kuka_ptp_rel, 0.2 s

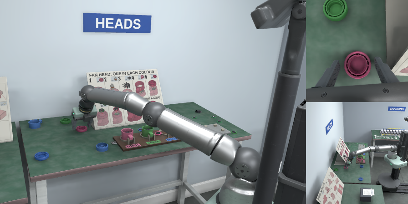R joints -8 71 -13 25 1 60 25, 865 30 27, 42 -15 -89, -33 -94 0, 69. Torso joints 381. Base. Camera -229 933 644, 56 -76 -32, -79 -61 6

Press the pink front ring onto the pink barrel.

PTP_REL {A1 -0.12, A2 -0.20, A3 -0.01, A4 1.05, A5 -0.03, A6 -0.84, A7 0.07}
